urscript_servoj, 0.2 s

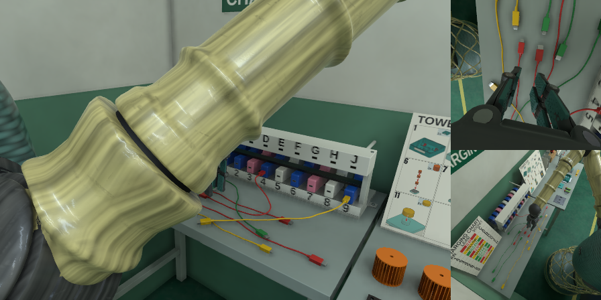R joints 137 32 40 125 -65 -52 -1, 594 -110 66, 3 5 -100, 93 -37 1, 29. Torso joints 500. Base. Camera -48 -472 435, 84 42 -34, 46 -89 2
servoj([2.3903, 0.5625, 0.7036, 2.1776, -1.1287, -0.9018, -0.0231])
rq_move(188)
set_torso([0.500])
set_base([0.000, 0.000, 0.0000])

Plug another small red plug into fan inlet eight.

servoj([2.3384, 0.5182, 0.7447, 2.1713, -1.1351, -0.8823, -0.1023])
